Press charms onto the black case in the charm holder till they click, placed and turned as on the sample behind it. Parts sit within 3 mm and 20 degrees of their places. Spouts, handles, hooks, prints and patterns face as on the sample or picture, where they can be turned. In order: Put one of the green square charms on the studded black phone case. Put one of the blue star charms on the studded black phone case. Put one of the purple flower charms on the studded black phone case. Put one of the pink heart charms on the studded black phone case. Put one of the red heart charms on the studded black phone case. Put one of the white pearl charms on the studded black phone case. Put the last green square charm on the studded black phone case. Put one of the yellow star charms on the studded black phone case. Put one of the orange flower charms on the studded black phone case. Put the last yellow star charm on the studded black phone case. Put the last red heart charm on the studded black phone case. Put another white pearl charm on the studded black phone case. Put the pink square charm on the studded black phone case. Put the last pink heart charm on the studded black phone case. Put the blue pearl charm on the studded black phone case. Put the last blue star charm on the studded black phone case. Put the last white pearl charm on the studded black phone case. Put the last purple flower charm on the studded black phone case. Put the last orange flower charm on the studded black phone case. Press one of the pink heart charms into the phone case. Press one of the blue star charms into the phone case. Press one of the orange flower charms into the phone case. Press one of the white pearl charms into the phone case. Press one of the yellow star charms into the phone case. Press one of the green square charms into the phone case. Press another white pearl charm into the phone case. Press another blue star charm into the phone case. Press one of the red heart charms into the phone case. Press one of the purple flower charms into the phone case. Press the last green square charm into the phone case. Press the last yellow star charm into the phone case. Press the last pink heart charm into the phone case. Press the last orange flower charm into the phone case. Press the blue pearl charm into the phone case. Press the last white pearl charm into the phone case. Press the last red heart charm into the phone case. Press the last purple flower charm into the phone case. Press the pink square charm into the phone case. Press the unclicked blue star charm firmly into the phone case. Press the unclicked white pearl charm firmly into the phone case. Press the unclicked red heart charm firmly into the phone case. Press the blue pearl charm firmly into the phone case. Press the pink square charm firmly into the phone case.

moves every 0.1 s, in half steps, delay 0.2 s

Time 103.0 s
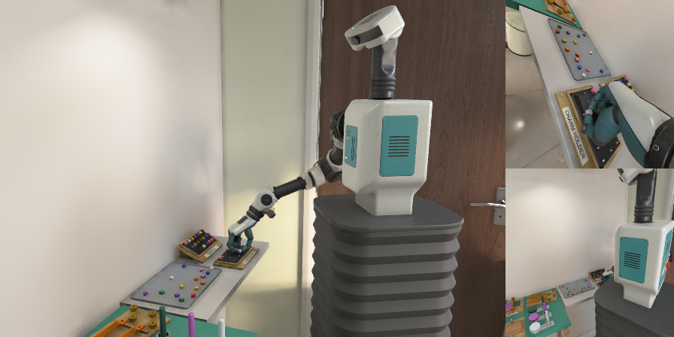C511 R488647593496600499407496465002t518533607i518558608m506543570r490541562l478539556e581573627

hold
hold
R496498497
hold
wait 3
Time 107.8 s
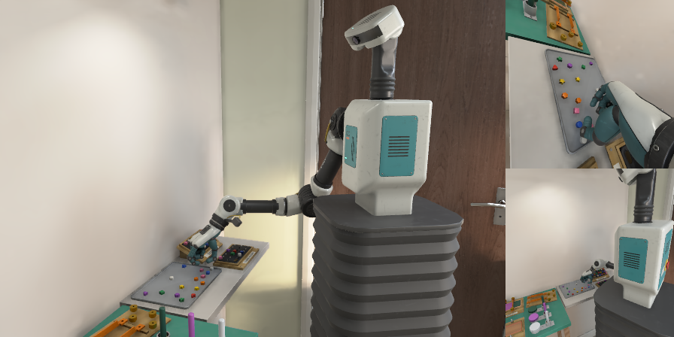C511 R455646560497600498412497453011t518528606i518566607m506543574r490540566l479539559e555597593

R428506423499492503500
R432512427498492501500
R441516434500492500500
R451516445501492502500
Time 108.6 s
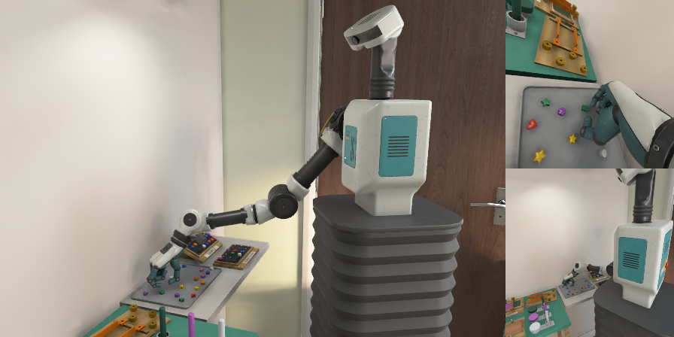C511 R430651533497600498418497443011t518528606i518566607m506543574r490540566l479539559e526590566

R497500495500498500500
hold
R504498498
hold
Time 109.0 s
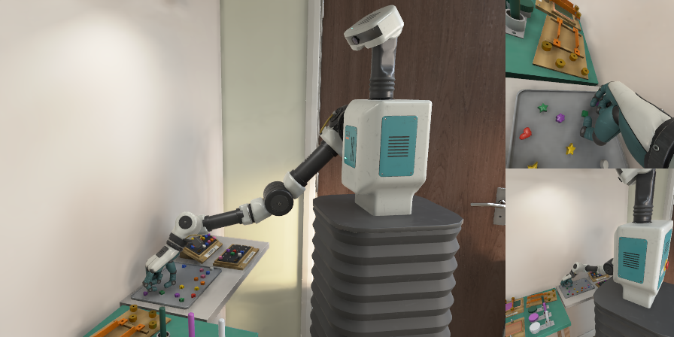C511 R428653531497600498419497441011t518528606i518566607m506543574r490540566l479539559e522587563

hold
hold
hold
hold
R504496498
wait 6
R504500498
R504506500499500503500
R505510497
R504508498
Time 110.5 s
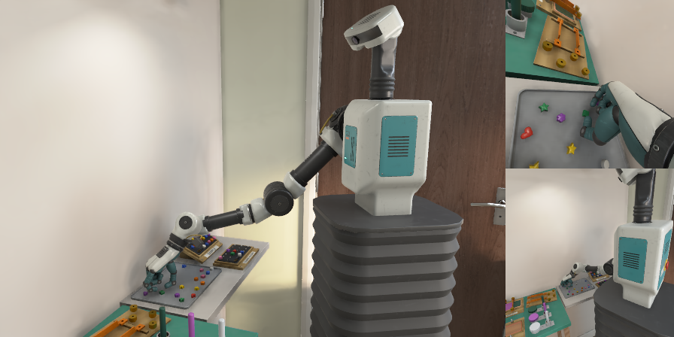C511 R428653531497600498419497441011t518528606i518566607m506543574r490540566l479539559e522587564

R501502497
R502500499
hold
hold
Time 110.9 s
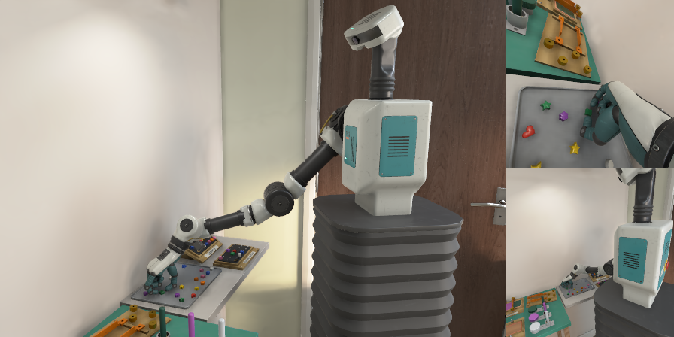C511 R428655531496600498419496441011t518528606i518566607m506543574r490540566l479539559e522587563

hold
R504498498t500505500i501495500
R504500498
Ri500495500
Ri500495500
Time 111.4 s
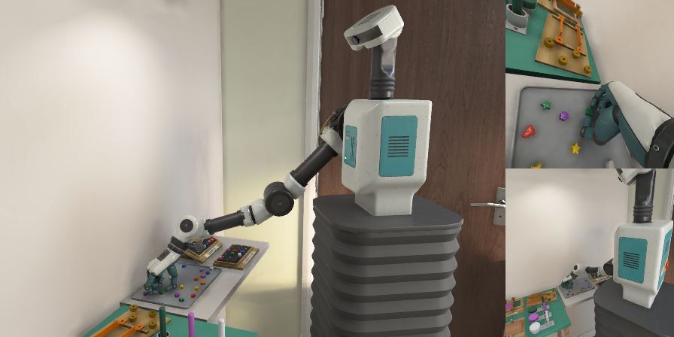C511 R429655531496600498419496441010t518529606i518565608m506543574r490540566l479539559e522587563

Ri500495500
Rt500501500i501495500
Rt500499500i500499500
Rt500500499i500499499m500500499r500500499l500500499
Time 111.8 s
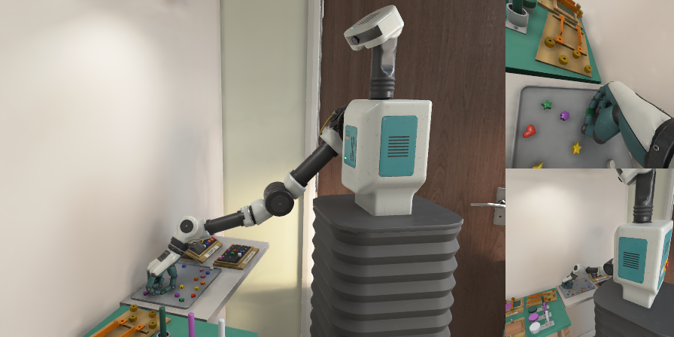C511 R429656531496600498419496441003t518533606i518559608m506543574r490540566l479539559e522587563

Rm500500497r500500497l500500498
R502494499t500503499i500498499
R502488499m500500497r500500497l500500498
R502482499t500502500r500501498
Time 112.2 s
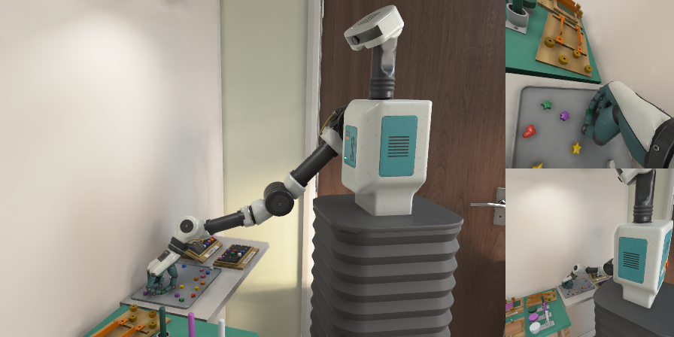C511 R429656531496600498419496441003t518533606i518558608m506543573r490540565l479539558e522587563

R502476499m500500498l500501499
R505470502500504500500i500498499
R509468509500510500500
R518470522500516500500
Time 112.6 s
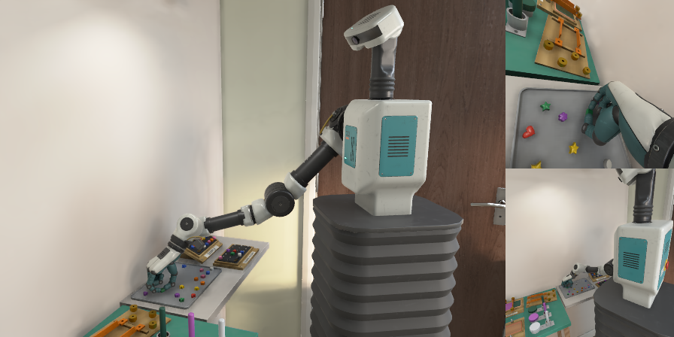C511 R429653531496600498419496441002t518533606i518558608m506543570r490541562l479539556e523587564

R528472540500520500500
R539476556499526498500
R547480568499528498500
R553488579502530499500
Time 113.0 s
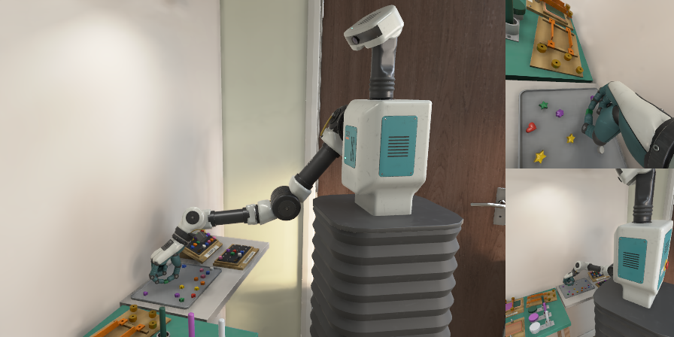C511 R432648536496600498414495450002t518534606i518558608m506543569r490541562l478540556e530592568

R555494584502530499500
R559496586500530500500
R558498585500528500500
R541498560500520500500
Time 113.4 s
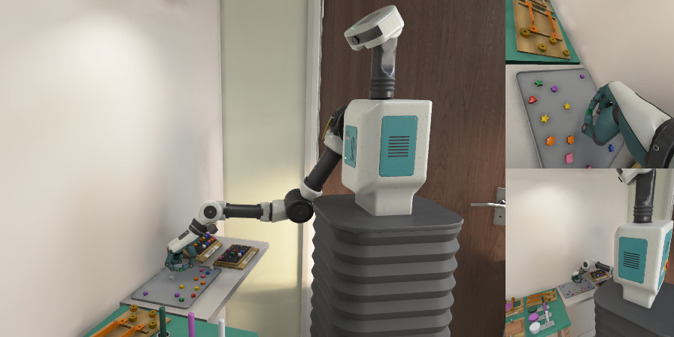C511 R442645552496600499405496469002t518534606i518558608m506543569r490541562l478540556e543597579

R516498526
hold
R498498496
hold
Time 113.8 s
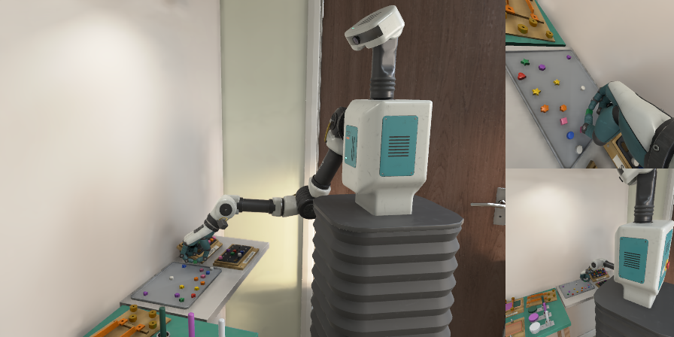C511 R450645565495600499402495483002t518534606i518558608m506543569r490541562l478540556e552598590

hold
hold
R509494504502494499500
R519490510502486499500
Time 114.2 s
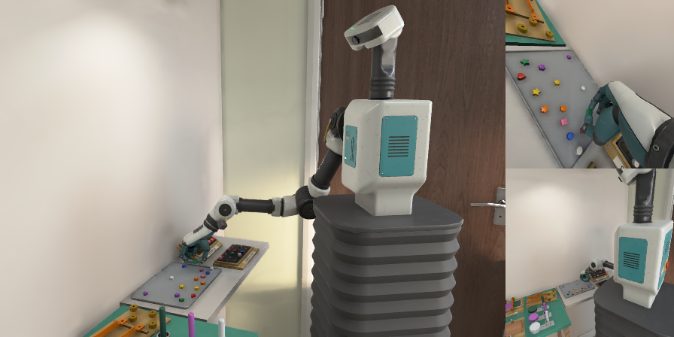C511 R450645565496600499402496483002t518534606i518558608m506543569r490541562l478540556e552598590

R535484524500476500500
R550480535500470500500
R567474551500470500500
R577470557500474500500
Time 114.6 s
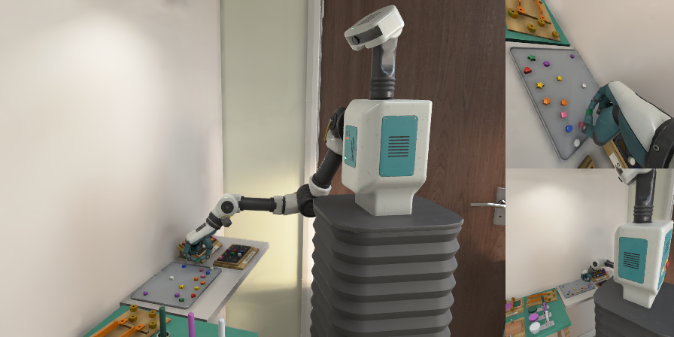C511 R453644567496600499403496474002t518534606i518558608m506543569r490541562l478540556e554596594

R586472565500482500500
R589478566499490498500
R587482563
R580486557
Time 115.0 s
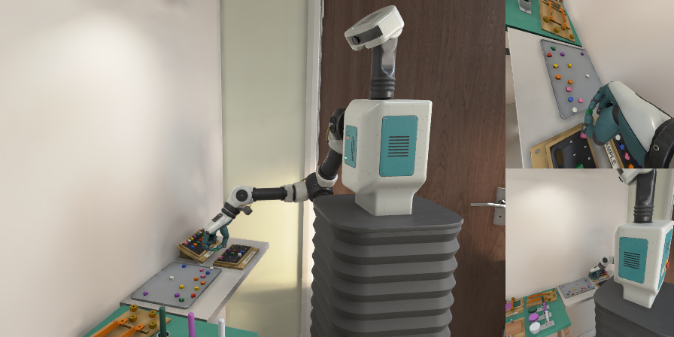C511 R468639579496600499410496457002t518534606i518558608m506543569r490541562l478540556e566587613

R568492548
R554496539
R537498528
R526498520
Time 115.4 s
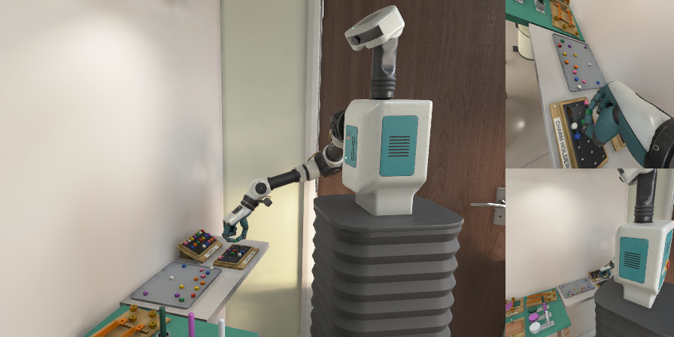C511 R486636593496600499410496456002t518534606i518558608m506543569r490541562l478540556e577561634

R516498510
R508498503
R502496499
hold
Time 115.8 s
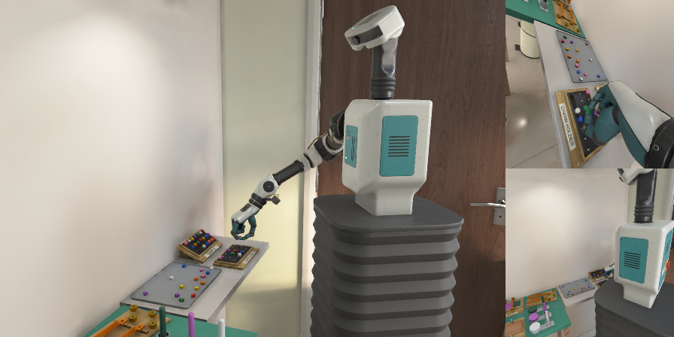C511 R491636597497600499410496456002t518534606i518558608m506543569r490541562l478540556e577553637

hold
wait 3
R497498495
hold
hold
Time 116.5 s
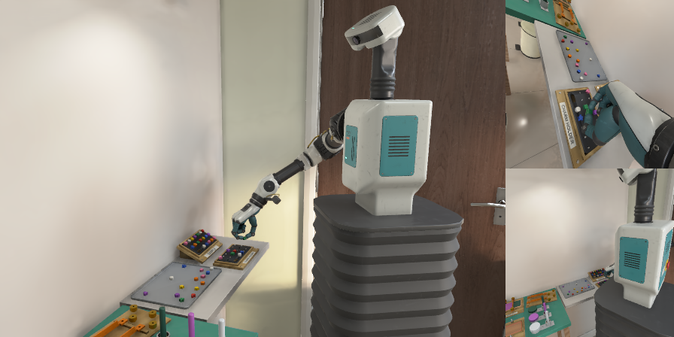C511 R492636597497600499410496456002t518534606i518558608m506543569r490541562l478540556e577552637

hold
R499494489496502505500
R496490484492504511500
R492488480488510515500
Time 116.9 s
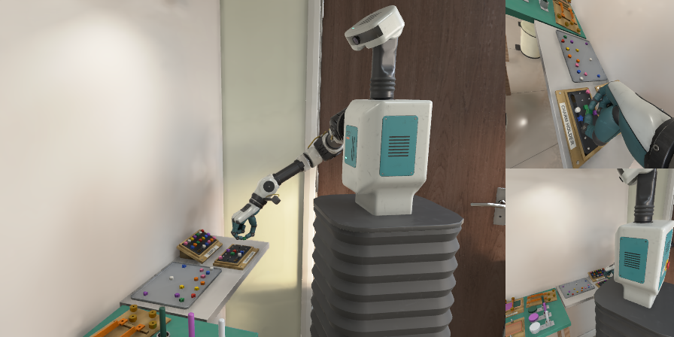C511 R491636597497600498410496456002t518534606i518558608m506543569r490541562l478540556e577553637

R487486480484514522500
R485486485484520524500
R484484495484524526500
R485484506486528525500e540532486
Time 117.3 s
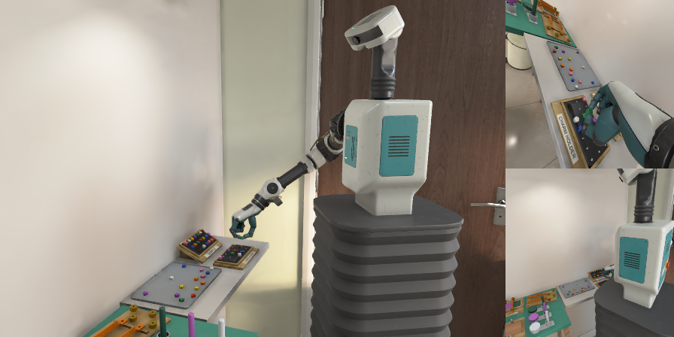C511 R489634593483598489409481464002t518534606i518558608m506543569r490541562l478540556e580554637

R486486516490532523500e545536483
R491490530495536521500e543532479
R494492539499538519500
R497494547501538515500
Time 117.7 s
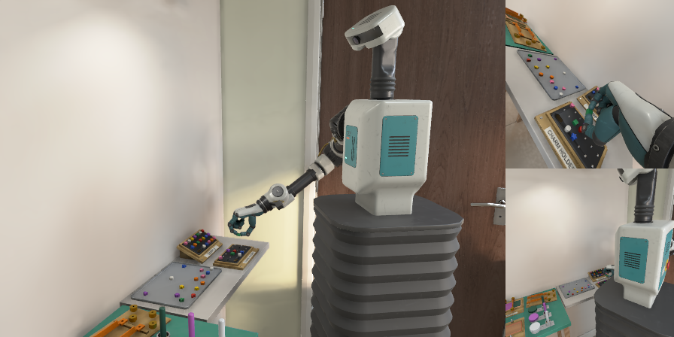C511 R485632596464592486409462485002t518534606i518558608m506543569r490541562l478540556e587558634

R501498549502538512500
R505502556505540509500
R508504562507540505500
R513506563510540502500
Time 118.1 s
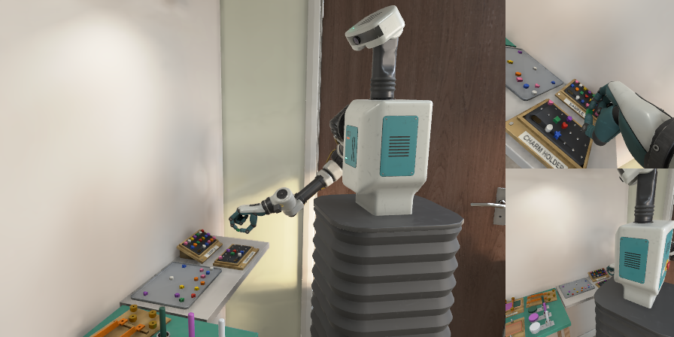C511 R485631608453588498412453510002t518534606i518558608m506543569r490541562l478540556e594563631

R515510562510540497500
R513514559507540492500
R510518553507538487500
R504524541504536482500
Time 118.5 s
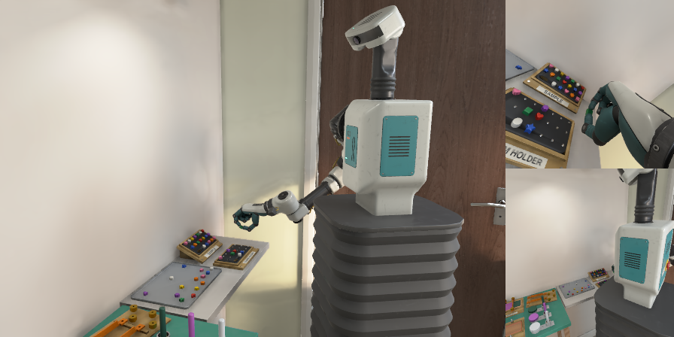C511 R489633622455588517418452532002t518534606i518558608m506543569r490541562l478540556e599569626

R494530523499530476500
R478534493489518470500
R465536464483508468500
R458530441480496470500
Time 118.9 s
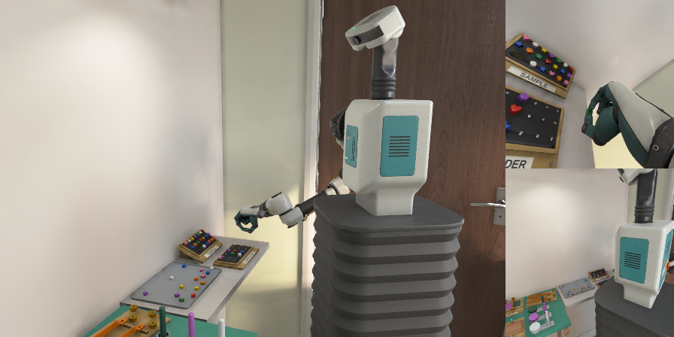C511 R490640630473593525422464550002t518534606i518558608m506543569r490541562l478540556e599579618

R457522432480488474500
R464512435482484482500
R471506445485484488500
R480502458489488492500
